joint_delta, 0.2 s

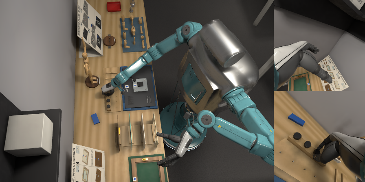R joints 34 20 -33 66 7 -56 45, 578 -271 49, -1 0 -100, 96 -29 -1, 10, tips 15 29 124, 15 64 125, 6 44 72. L joints -16 120 45 125 65 -72 156, 510 310 608, 79 -37 -49, -37 -92 11, 96, tips 15 12 123, 21 -106 124, 4 -106 125. Torso joints 392. Base. Camera 705 472 1591, -19 -40 -90, -92 38 3

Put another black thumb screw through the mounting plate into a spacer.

R500505503519504484498490t501512497i502488497m500500497
